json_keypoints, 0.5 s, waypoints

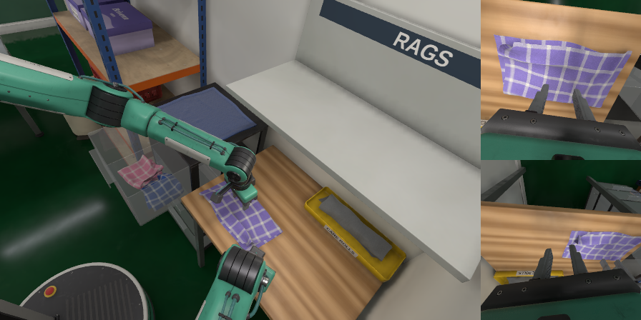R 642 -198 914, 37 22 -91, -51 86 0, 32. L 706 11 872, 13 3 -99, -17 98 1, 45. Base. Camera 464 -350 1575, 34 56 -76, 90 -42 9
{"right": {"points": [597.6, -223.6, 1022.5, 654.8, -219.9, 913.9, 628.2, -175.4, 913.8]}, "left": {"points": [690.5, 7.7, 990.7, 700.5, 43.7, 872.1, 711.8, -20.8, 871.5]}, "base": [0.0, 0.0, 0.000]}

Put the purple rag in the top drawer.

{"right": {"points": [597.9, -224.0, 1022.3, 655.1, -220.2, 913.7, 628.5, -175.8, 913.6]}, "left": {"points": [701.2, 8.6, 957.5, 706.0, 44.6, 838.1, 717.0, -22.9, 837.8]}, "base": [0.0, -0.1, 0.000]}
